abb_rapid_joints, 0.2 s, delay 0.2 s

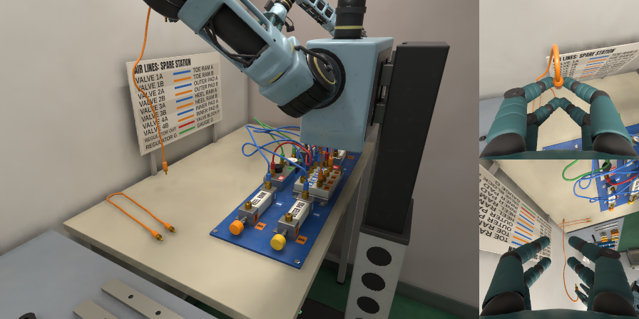R joints 123 80 -80 114 -53 86 77, 398 -230 461, 32 56 -77, -87 50 0, 26, tips 19 -21 131, 19 21 131, -19 21 131, -19 -21 131. L joints 142 44 -94 107 -83 82 -36, 482 120 542, 73 -14 -67, -20 -98 -1, 9, tips 19 11 130, 19 -14 130, -19 -4 131, -19 6 130. Torso joints 772. Base. Camera -110 765 495, 47 -78 -40, -86 -51 -2
T_ROB_R: MoveAbsJ [123.2,79.5,-80.2,114.1,-52.9,86.3,76.5], vmax, fine, tool0;
T_ROB_R: g_MoveTo 26.2;
T_ROB_R: Set_thumb [18.7,-20.9,130.7];
T_ROB_R: Set_index [18.6,21.4,130.7];
T_ROB_R: Set_middle [-18.6,20.8,130.7];
T_ROB_R: Set_ring [-18.6,-21.0,130.5];
T_ROB_L: MoveAbsJ [142.4,44.5,-93.6,106.7,-82.7,81.6,-36.2], vmax, fine, tool0;
T_ROB_L: g_MoveTo 8.7;
T_ROB_L: Set_thumb [18.6,11.0,130.4];
T_ROB_L: Set_index [18.6,-13.9,130.3];
T_ROB_L: Set_middle [-18.6,-3.9,130.5];
T_ROB_L: Set_ring [-18.6,6.2,130.2];
Set_torso [772.1];
Set_base [0.0,0.0,0.0];

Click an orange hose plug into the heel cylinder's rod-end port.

T_ROB_R: g_MoveTo 26.5;
T_ROB_R: Set_index [18.6,21.2,130.6];
T_ROB_R: Set_middle [-18.6,20.0,130.5];
T_ROB_R: Set_ring [-18.6,-21.1,130.5];
T_ROB_L: MoveAbsJ [142.4,44.6,-93.6,106.6,-82.7,81.6,-36.4], vmax, fine, tool0;
T_ROB_L: g_MoveTo 0.0;
T_ROB_L: Set_thumb [18.9,-2.1,124.7];
T_ROB_L: Set_index [19.6,11.0,117.4];
T_ROB_L: Set_middle [-18.6,18.2,116.4];
T_ROB_L: Set_ring [-18.6,-15.4,117.9];
Set_base [0.1,0.0,0.0];
